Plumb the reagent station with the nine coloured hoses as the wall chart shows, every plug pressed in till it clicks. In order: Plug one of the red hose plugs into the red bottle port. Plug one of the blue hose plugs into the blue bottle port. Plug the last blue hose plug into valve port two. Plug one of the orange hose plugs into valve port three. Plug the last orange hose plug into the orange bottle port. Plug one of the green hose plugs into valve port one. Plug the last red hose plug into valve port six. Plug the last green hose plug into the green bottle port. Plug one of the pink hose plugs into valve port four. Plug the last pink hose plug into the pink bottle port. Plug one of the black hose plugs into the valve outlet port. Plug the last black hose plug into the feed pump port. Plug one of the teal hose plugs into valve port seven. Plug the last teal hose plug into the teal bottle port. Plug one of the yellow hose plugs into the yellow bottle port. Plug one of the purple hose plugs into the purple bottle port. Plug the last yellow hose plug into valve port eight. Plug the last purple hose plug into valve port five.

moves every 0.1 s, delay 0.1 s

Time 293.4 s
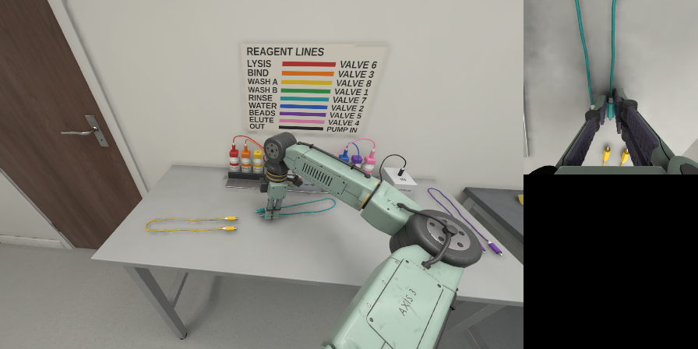C536 R510621368493600499516500401013e573573302 E506536

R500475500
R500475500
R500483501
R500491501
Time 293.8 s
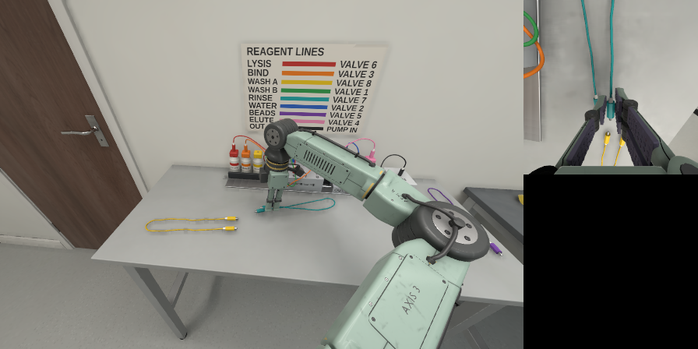C536 R510611368493600499515500401014e572568302 E506536

hold
hold
hold
R500498500
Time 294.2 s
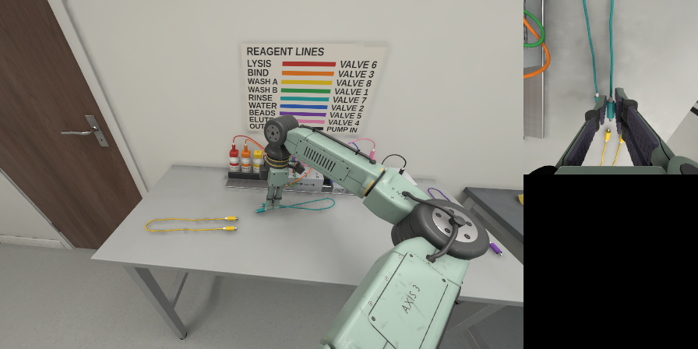C536 R510609368493600499516500401013e572567302 E506536

R501496500501499500500
R501488499505496499500
R502480499509493499500
R504472498515489497500e510487483
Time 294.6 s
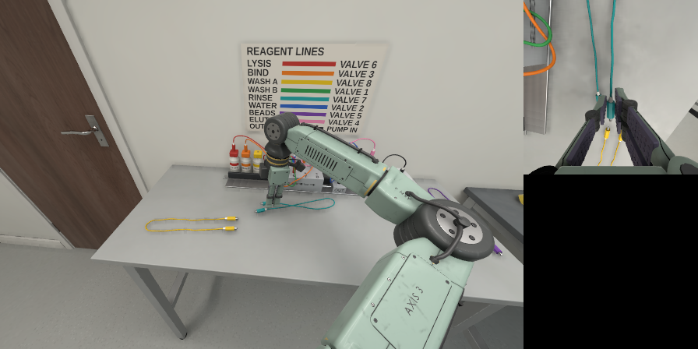C536 R510606368494600503519504402013e572566301 E506536

R506469497518486496500e513488478
R509468496520484495500e515489473
R512469495521483494500
R517470493521483492500
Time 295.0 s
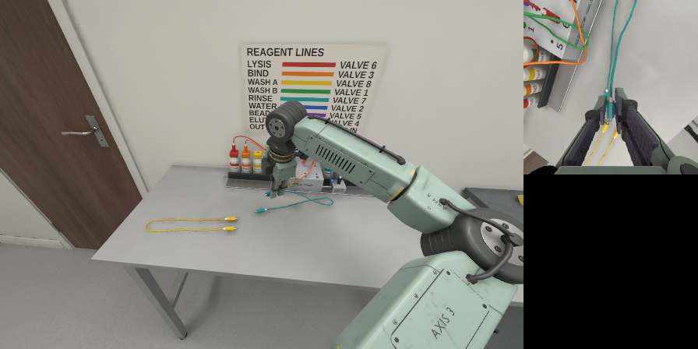C536 R513594367497596527539526412013e577562293 E506536

R520474493521484490500
R525480495521485489500
R529486498521485488500e519516457
R531493503521486487500
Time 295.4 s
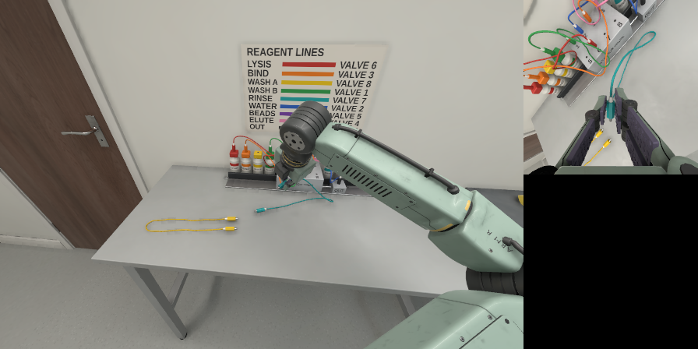C536 R522584364501584555563542434013e585563278 E506536

R531499509521487485500
R528505516521488484500
R524509522520489483500
R519511525520491483500
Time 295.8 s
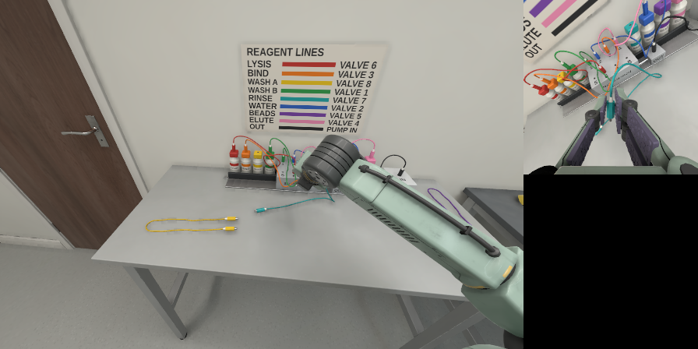C536 R534584369505564577582541460013e590574262 E506536

R516513528520492482500
R513513529520493481500
R511514530520494480500
R508513531520495481500
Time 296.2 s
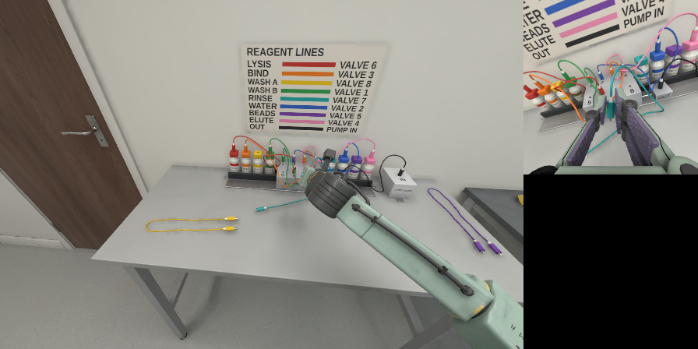C536 R541589380509538592595525480013e591588257 E506536

R506513532518496482500
R505513532515498484500
R504512532511499488500
R503510530507500493500
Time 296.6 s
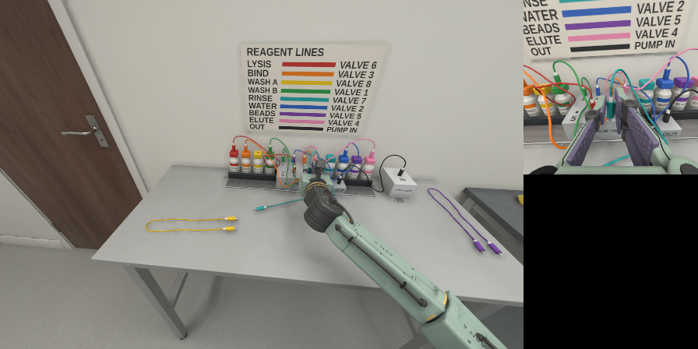C536 R544594393511513598599504488013e588603260 E506536

R503508527
R502506522
R501504517
R501502510500500500500
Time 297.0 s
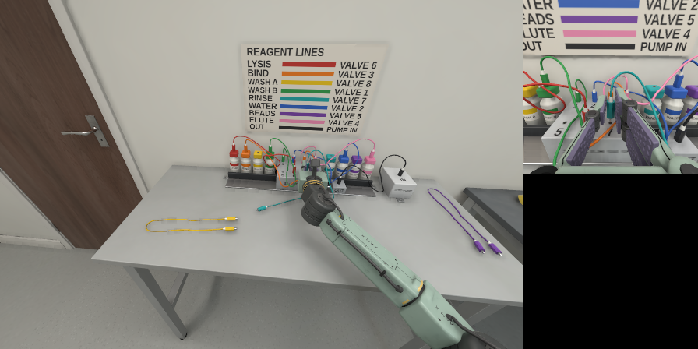C536 R545596403512509599599500488013e585608267 E506536

R500501505
hold
hold
hold
R500504500
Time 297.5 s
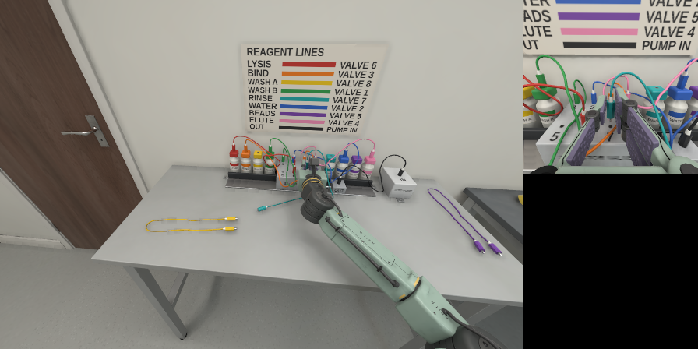C536 R545597405512508599599500488013e585607269 E506536

R500507500499500499500
R500508501
R501507501
R500508500
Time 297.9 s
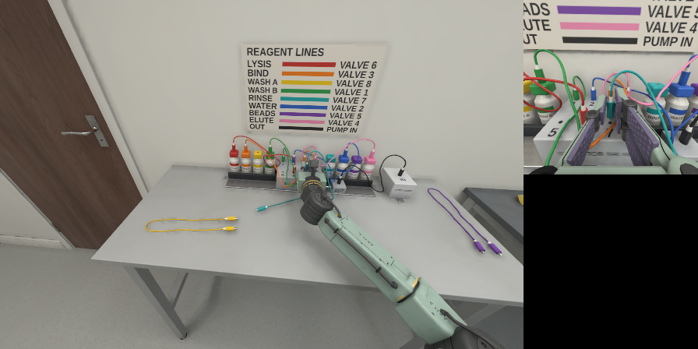C536 R545599405512509599599499488013e585608269 E506536

R500509499
R500509500
R500511500
R500512500
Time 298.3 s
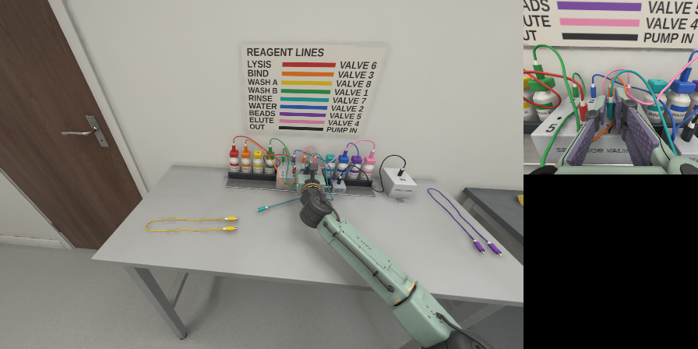C535 R545601406512508599599498488013e584611269 E506536

R500512500
hold
hold
R500504501
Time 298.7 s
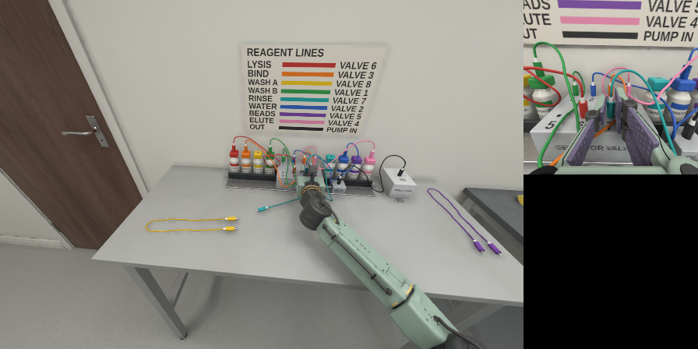C535 R545602405512507599599498488013e583613268 E506536

R500501501
R500500501
hold
hold
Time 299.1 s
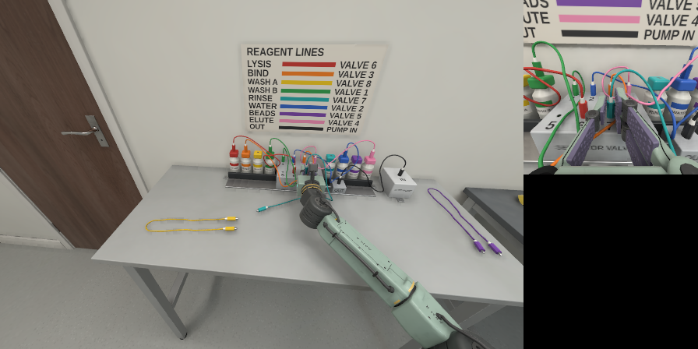C536 R545602405512509599599499488013e584611268 E506536

R500503500
R500506500
R500508501
R500510501
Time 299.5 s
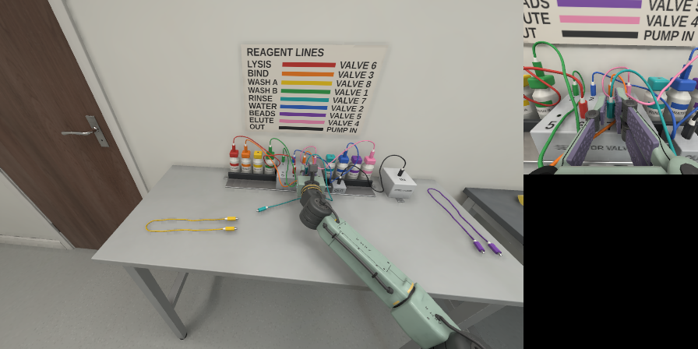C535 R545602405512508599599498488013e584612268 E506536

hold
hold
R500505501
R500501501
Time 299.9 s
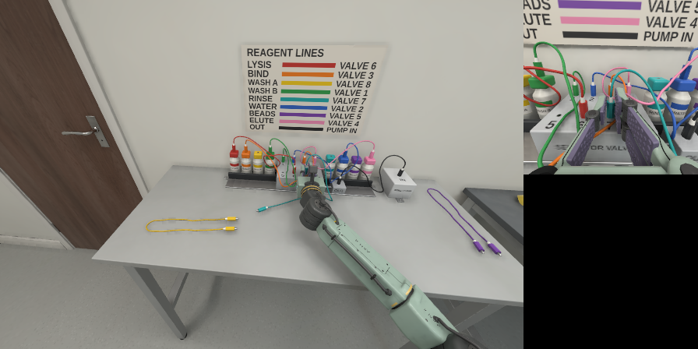C535 R545603405512507599599498488013e583613268 E506536

hold
R500501501
hold
hold
R500501501500500500515
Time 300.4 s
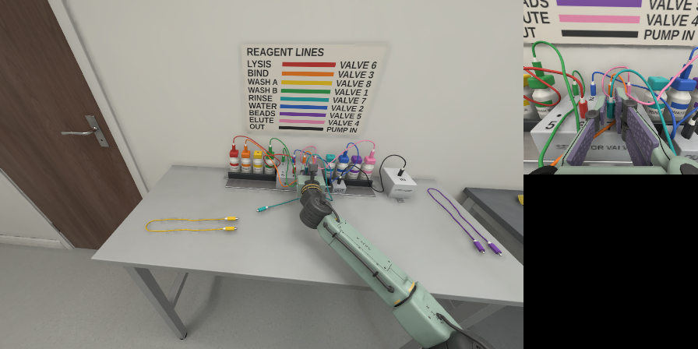C536 R545602405512509599599499488013e584611268 E506536

R500502501500500500512
R500501500
R500500497
R500499491
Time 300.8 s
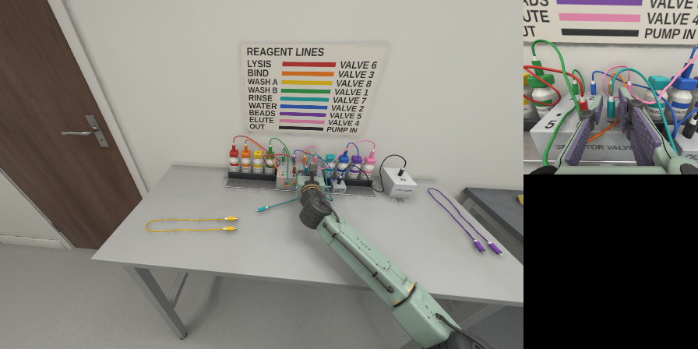C536 R545603405512509599599498488028e584611268 E506536

R499499484
R497498478
R497497473499500501500
R497497472496500501500
